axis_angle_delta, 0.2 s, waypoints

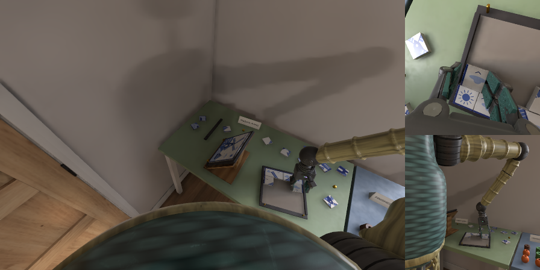R 412 -556 39, -20 -13 -97, 37 91 -20, 56. Camera 128 -14 883, 63 -8 -77, -12 -99 0

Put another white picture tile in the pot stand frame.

position: -0.2 -0.1 0.2; rotation: -1.00 0.07 0.03 0.2
